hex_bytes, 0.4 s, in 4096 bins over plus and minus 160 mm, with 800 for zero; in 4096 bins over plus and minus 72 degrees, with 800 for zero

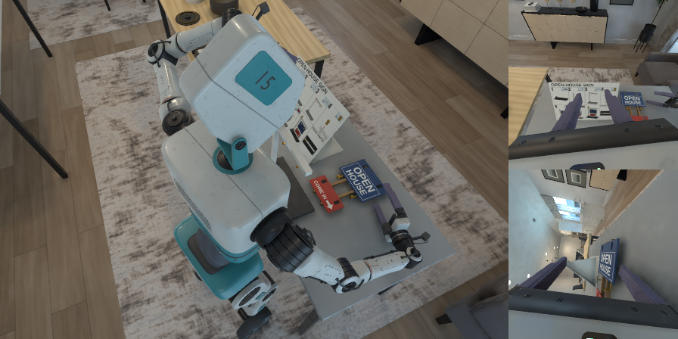R 503 1104 607, -12 13 99, 1 99 -12, 128. L 117 699 952, 70 65 29, 49 -14 -86, 56. Base. Camera 1190, 0 83 56, 100 0 0

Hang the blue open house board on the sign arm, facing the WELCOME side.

7FD83C8FC80080080000080080080080080080090D800800800
